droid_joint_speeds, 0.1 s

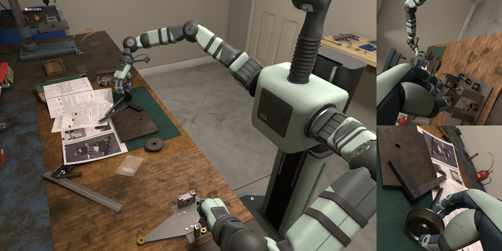R joints 142 51 -19 58 -29 -59 -61, 504 -543 963, 0 0 -100, 81 59 0, 37, tips 13 14 105, 20 64 106, 5 63 105, -8 33 55. L joints 130 37 6 80 -57 -60 -80, 503 211 972, 14 -38 -91, 26 90 -34, 8, tips 16 -33 104, 18 -56 105, 2 -53 102, -9 -33 55. Torso joints 655. Base. Camera 711 519 1544, -36 -71 -60, -90 45 0

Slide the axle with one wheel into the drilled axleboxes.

[0.00, 0.00, 0.00, 0.00, 0.00, 0.00, 0.00, 0.55, 0.000, 0.000, 0.000, 0.000, 0.000, 0.000, 0.000, 0.000, 0.000, 0.000, 0.000, 0.000, -0.14, 0.13, 0.16, -0.05, -0.08, -0.05, 0.02, 1.00, 0.000, 0.000, 0.000, 0.000, 0.000, 0.000, 0.000, 0.000, 0.000, 0.000, 0.000, 0.000, 0.000, 0.000, 0.000, 0.00]
